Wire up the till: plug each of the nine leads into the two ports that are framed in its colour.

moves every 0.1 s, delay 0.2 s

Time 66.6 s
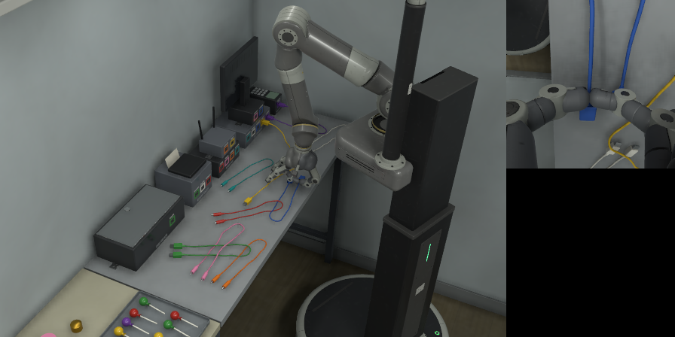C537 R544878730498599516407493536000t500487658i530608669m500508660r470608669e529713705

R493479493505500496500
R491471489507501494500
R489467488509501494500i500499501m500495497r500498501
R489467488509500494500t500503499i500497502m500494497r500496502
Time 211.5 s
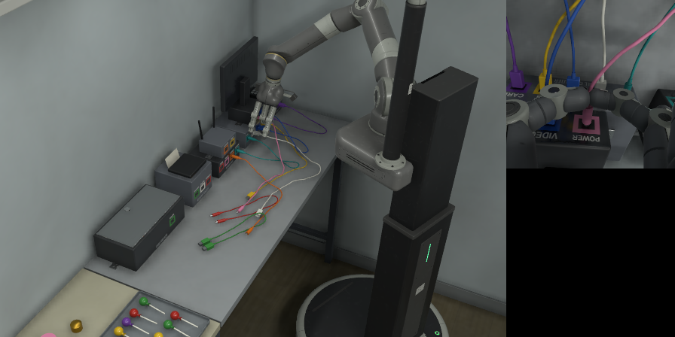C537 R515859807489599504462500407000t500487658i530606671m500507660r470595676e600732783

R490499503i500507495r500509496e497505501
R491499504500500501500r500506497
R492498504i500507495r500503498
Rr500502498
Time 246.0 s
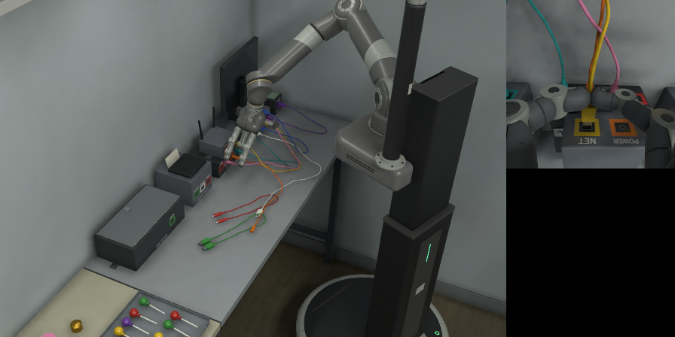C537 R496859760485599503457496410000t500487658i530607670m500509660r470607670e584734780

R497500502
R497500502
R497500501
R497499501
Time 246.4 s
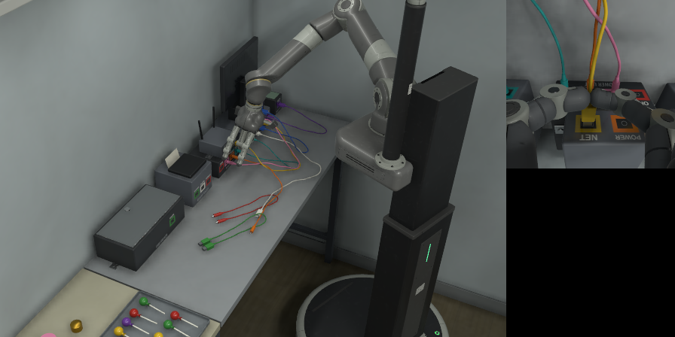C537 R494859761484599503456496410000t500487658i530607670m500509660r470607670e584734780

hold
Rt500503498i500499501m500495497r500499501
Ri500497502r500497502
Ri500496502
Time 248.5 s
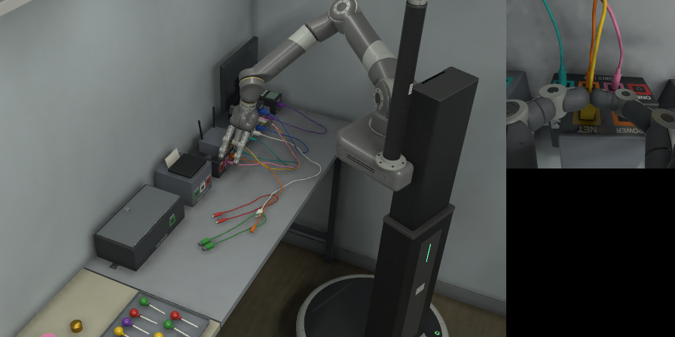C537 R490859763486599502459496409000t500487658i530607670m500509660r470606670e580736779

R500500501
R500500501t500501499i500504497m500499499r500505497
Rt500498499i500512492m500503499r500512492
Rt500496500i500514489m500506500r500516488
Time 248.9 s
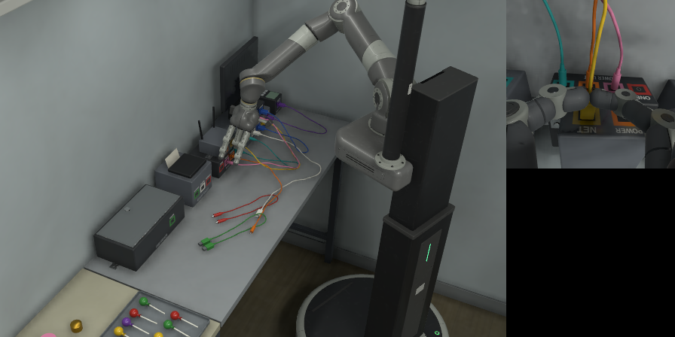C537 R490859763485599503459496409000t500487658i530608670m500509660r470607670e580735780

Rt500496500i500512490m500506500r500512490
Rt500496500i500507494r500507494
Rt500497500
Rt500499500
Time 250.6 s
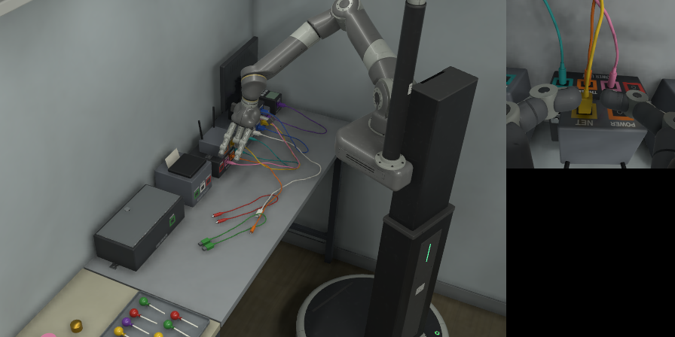C537 R492854761485599502461497408021t500477658i530625657m500521660r470625657e582732779

R490501448499481500500e478504493
R488507445499480500500e471509491
R487511445499479500500e468511489
R487514445499479500500e466514487
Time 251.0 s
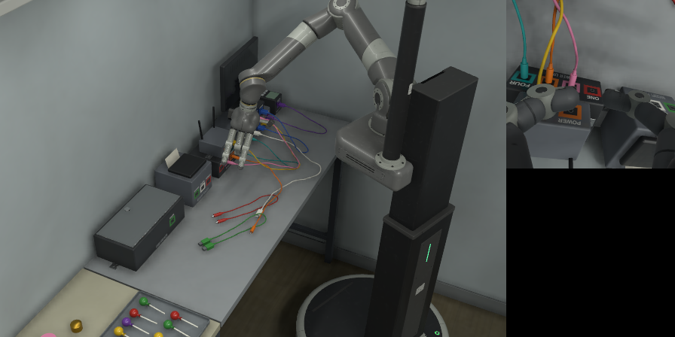C537 R489852743485599498482495402023t500476658i530625657m500522660r470625657e577731777

R487515446499480500500e465516485
R487517446499480500500e464518483
R488517447499480500500e465519481
R489518451499482500500
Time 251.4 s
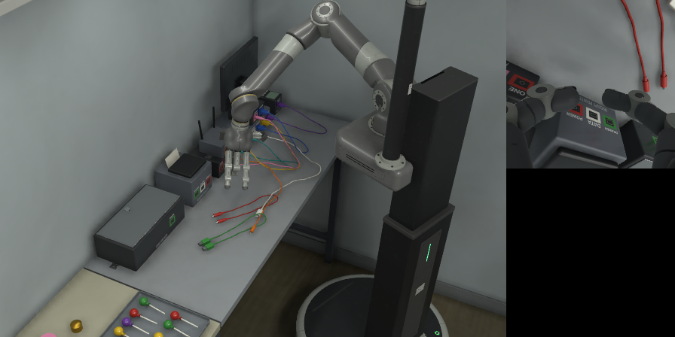C537 R483858719487599493513494401023t500476658i530625657m500522660r470625657e561736771

R490517457499485500500
R493514469499489500500
R496510481499493500500
R499505493
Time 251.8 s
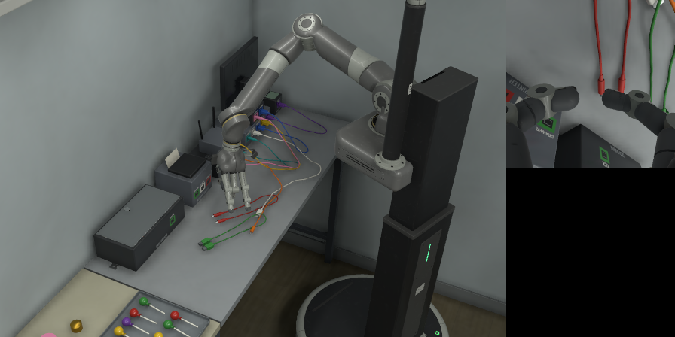C537 R478865697490599489540493408023t500476658i530625657m500522660r470625657e546744762

R500501499
R500499500500500501500
hold
hold
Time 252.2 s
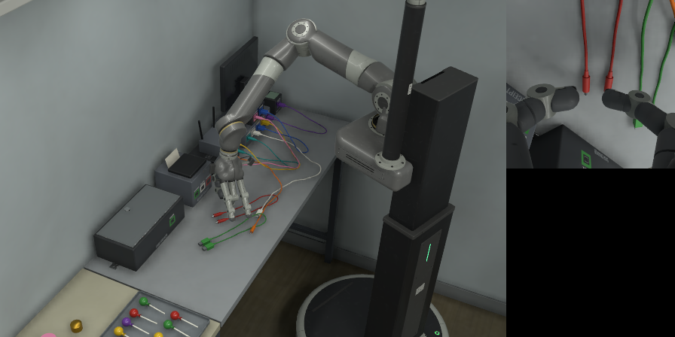C537 R477868692491599487545492411023t500476658i530625657m500522660r470625657e543747759

hold
R500500501
R501503501499500499500t500507500m500495500
R501508502
R502514503498499498500m500495500e500514503
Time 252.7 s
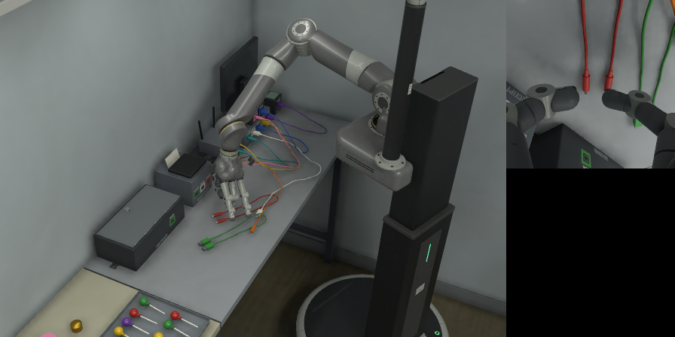C537 R477868692491599487546493411023t500476658i530625657m500522660r470625657e543746759

R502520503498499497500t500499500m500499500e500520504
R502523502498499498500t500500499i500497503m500497498r500497503
R501520501499500499500t500501500i500499500m500498500r500500501
R501516501t500500499i500499500m500498500
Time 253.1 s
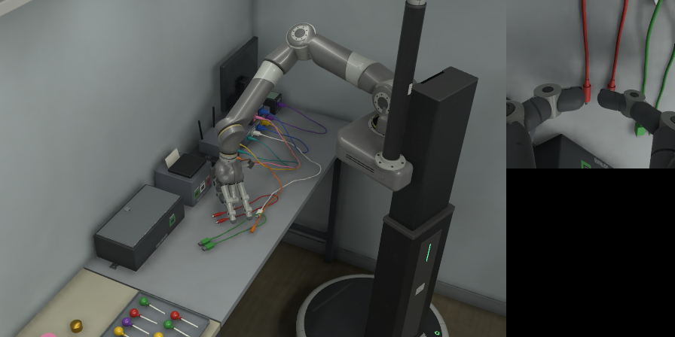C537 R478874693494599485546489412013t500482658i530625657m500517660r470625657e543752760

R500512500500500500500t500502499i500498502m500496499r500498502
R500508500t500501500i500503497m500499500r500500499
R500505500t500502500i500503497m500497499r500499500
R500503500t500500501i500504496m500500501r500502498
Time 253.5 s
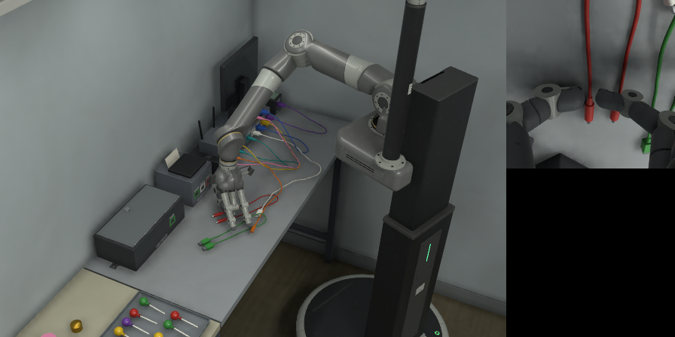C537 R478882693495599484546488412010t500482657i530620661m500515659r470624658e542757759

Rt500500501i500503497m500501501r500505496
Rt500503501i500506495m500498501
Rt500504501m500496501
Rt500504501r500501499
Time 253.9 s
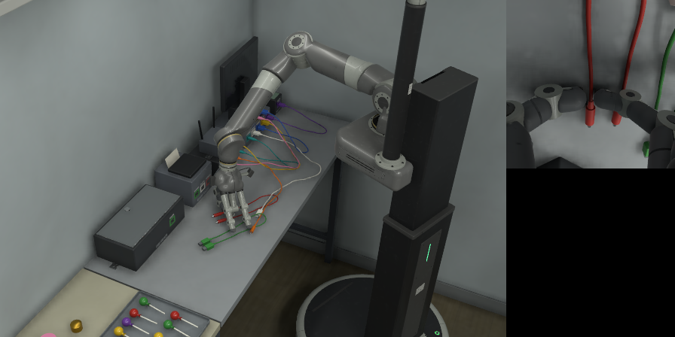C537 R478883693495599484546488412007t500483657i530619662m500513659r470621660e541758759

Rt500504501m500495500
R501500499t500503501m500495500
R501496499t500503501i500501499m500495500
R501491499t500504500m500494499
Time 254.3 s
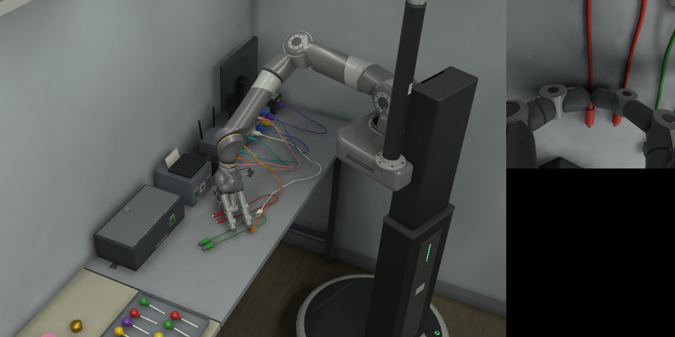C537 R478883693495599484546488412000t500488657i530624658m500509660r470624657e541758759

R500488500t500505499
R500488501t500502498m500495497
R500492501t500504497i500499501m500492495r500497502
Rt500506496i500495504m500489493r500493506
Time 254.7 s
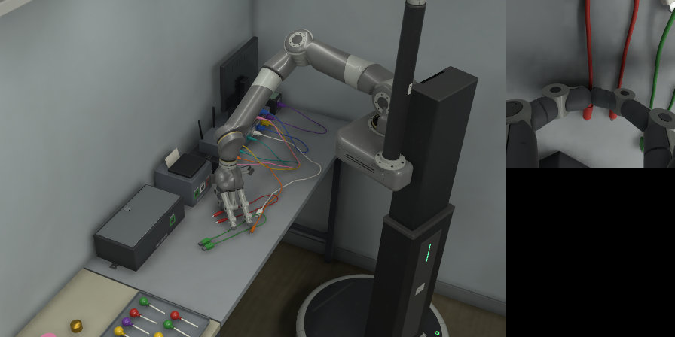C537 R478880693495599484546488412000t500489659i530623658m500508663r470624657e542756759

Ri500491507m500488493r500493506
Ri500492506r500492506
R500499500i500492506r500492506
R501495504499502502500i500492505r500492506e508499508
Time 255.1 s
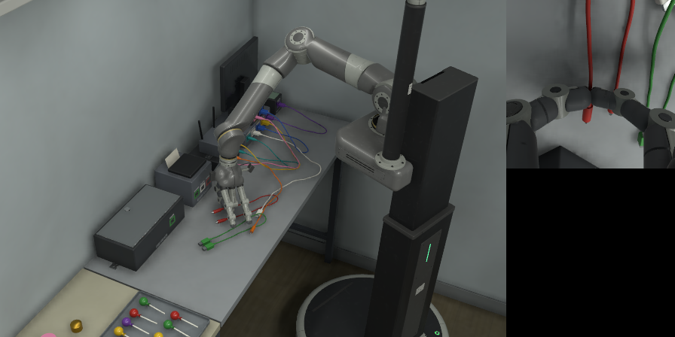C537 R478878693495599484546488412000t500489659i530618663m500508662r470619662e542754760

R503489509498506505500i500492505r500492505e516495515
R507481517498511508500i500492505r500492505e527485522
R510475525498515510500i500492505r500493504e537478527
R513472533499520512500i500493504r500493504e544479529
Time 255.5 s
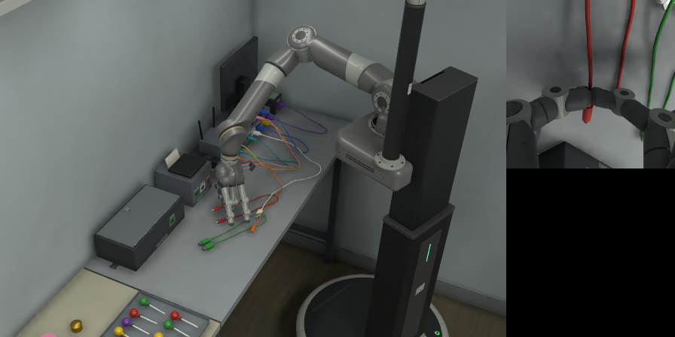C537 R478875695491598483543488410000t500489659i530608670m500508662r470609669e546753763

R515473539500525512500r500494503
R516481543501527509500
R515491544503528505500i500498501r500496501
R513503543504527500500i500498501r500496501e518502509
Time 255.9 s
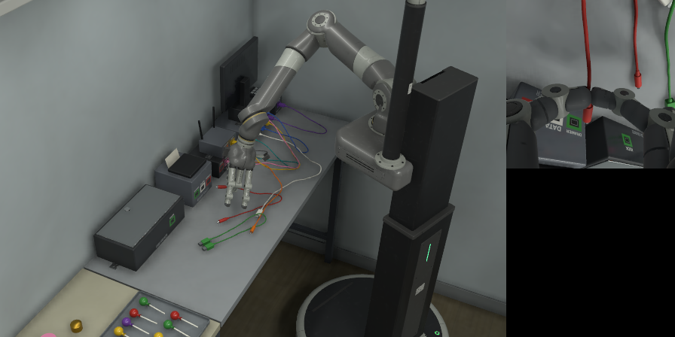C537 R483864709470595488516492402000t500489659i530600674m500508662r470600674e564744774

R511514540503525495500r500497501
R508523534501520491500i500498500r500498501
R505526527500515490500
R503521518499510491500i500498501
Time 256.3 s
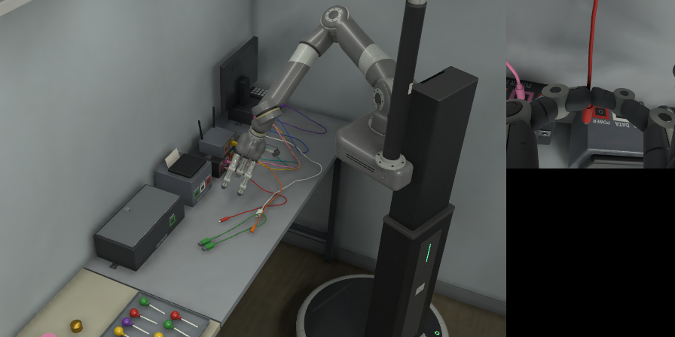C537 R489864728467594505476497403000t500489659i530598675m500508662r470596676e573744779

R502514511499507494500
R500506505
Ri500499500
hold
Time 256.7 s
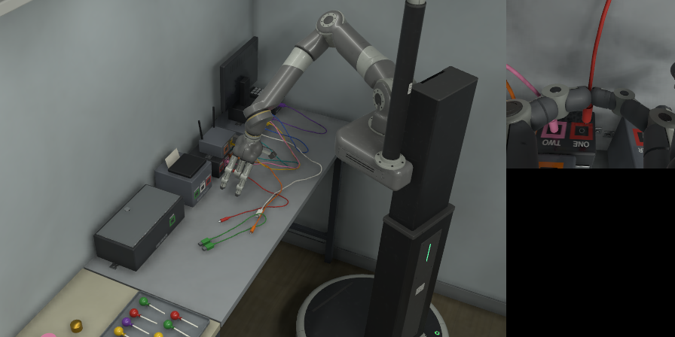C537 R491873737480598508460499409000t500489659i530596676m500508662r470594676e570748779

hold
R498500501500500499500
R494500503500499498500e497504499
R491500505499499498500e497504499
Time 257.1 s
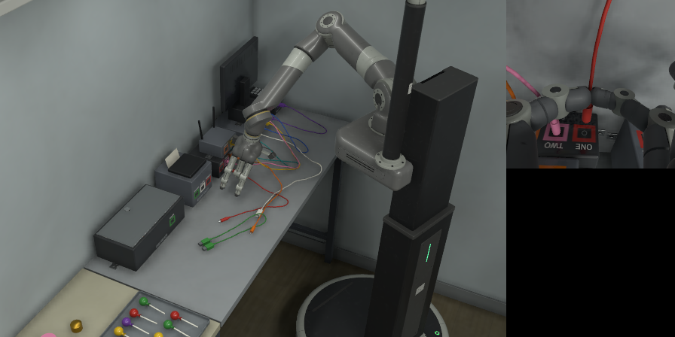C537 R491874737481598508459500409000t500489659i530595676m500508662r470594676e570748778

R490500506499499498500e494502497
R490499505e494500497
R493499503500499499500e496501498
hold
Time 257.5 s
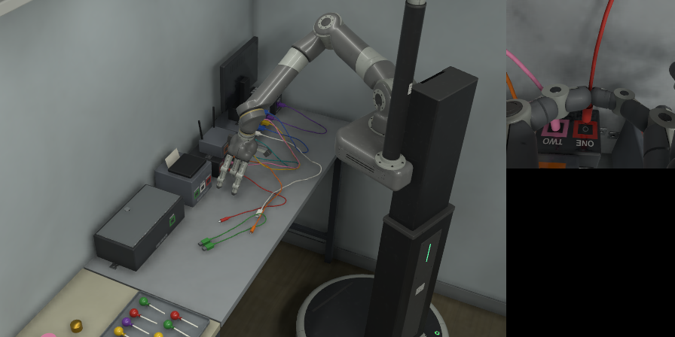C537 R487874740484598507460500408000t500489659i530595676m500508662r470594676e568749778

R499500501
hold
hold
hold
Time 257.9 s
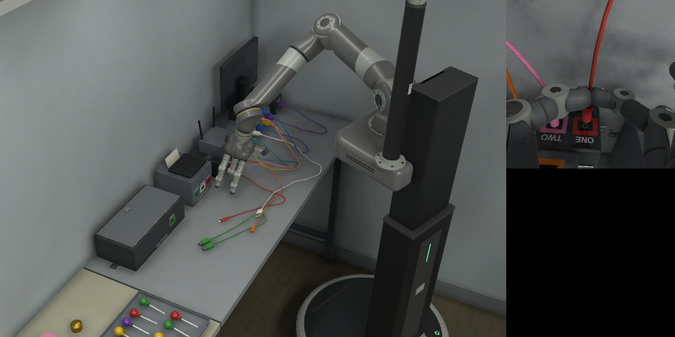C537 R486874740484599507461500408000t500489659i530595676m500508662r470594676e567749777

R499500501
R497500502500501500500
R496500502
R496500501
R496500501
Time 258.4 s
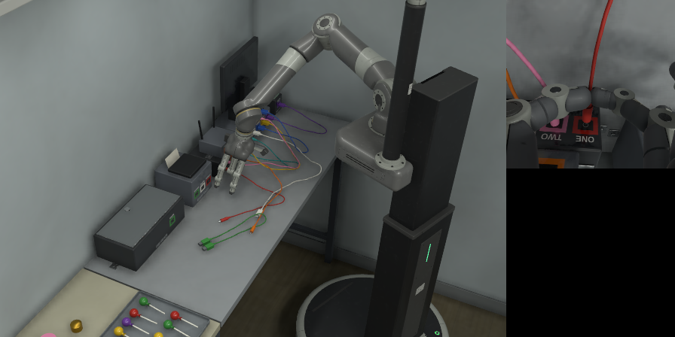C537 R485874741484599507460500408000t500489659i530595676m500508662r470594676e566749777

R496500502
hold
R496499502
hold
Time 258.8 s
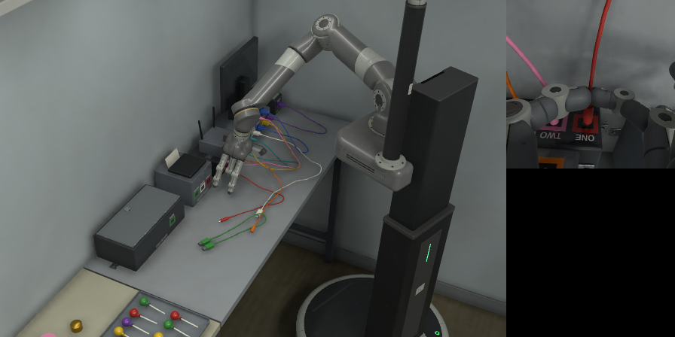C537 R484874741485599507460500408000t500489659i530595676m500508662r470594676e566750777

Rm500489493
R497499502t500504497i500504498m500491495r500504498
Ri500508496r500508496
R499499501i500509496r500509496
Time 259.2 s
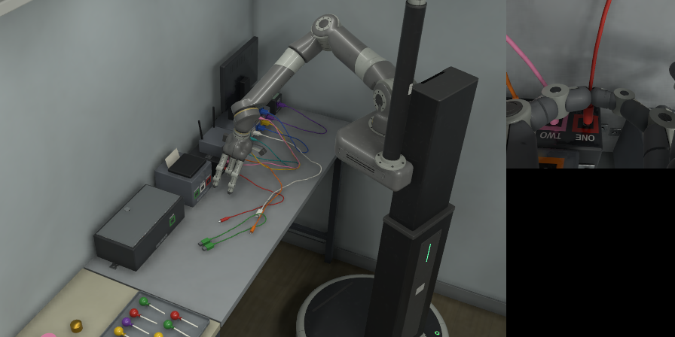C537 R484874741485599507460500408000t500489659i530595676m500508662r470594676e565750777

R501500499t500505497i500505497m500490494
R502500499i500501500r500501500
R503500498t500506496i500497502m500489493r500496502
Ri500495503r500495502
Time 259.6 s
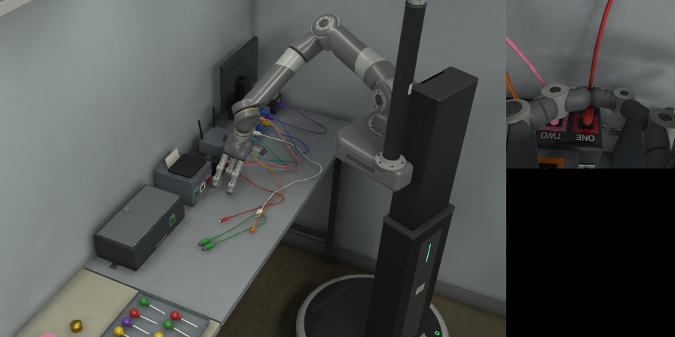C537 R485874741484599507460500408000t500488659i530603672m500508662r470603672e566750777

Rr500495502
Ri500496502r500496502
Ri500497501r500497502
Ri500497501r500497501
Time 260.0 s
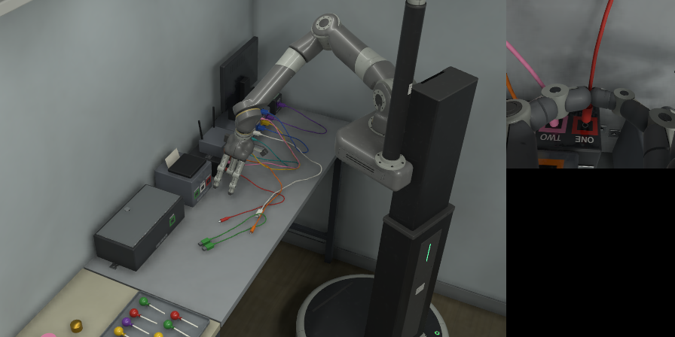C537 R485874740484599507460500408000t500489659i530599675m500508662r470598674e566749777

R501500500r500498501
Ri500499500
R500499501
R498499502
R496500502
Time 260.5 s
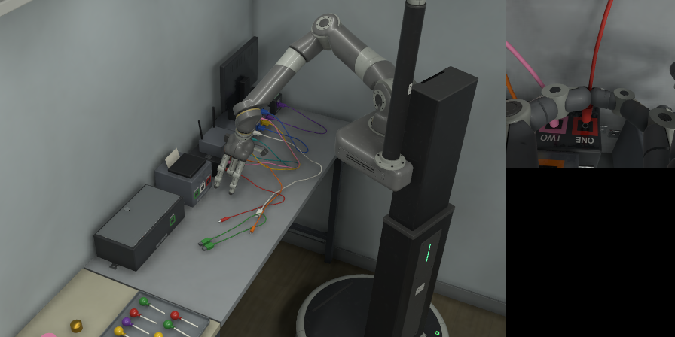C537 R486874740484599507460500408000t500489659i530595676m500508662r470595676e566749777

R496500501
R497500501
R497499502
hold
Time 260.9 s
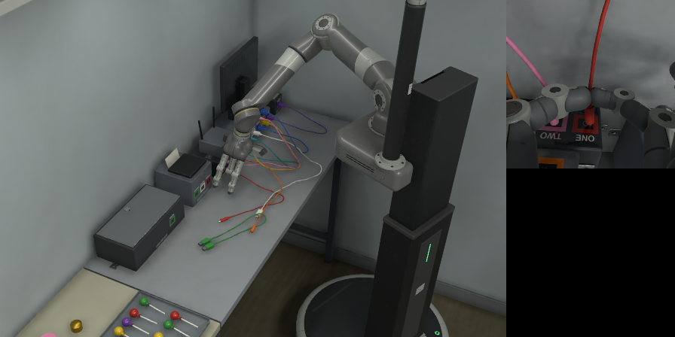C537 R484874741485599507460500408000t500489659i530595676m500508662r470595676e566749777

hold
R497500501
hold
hold
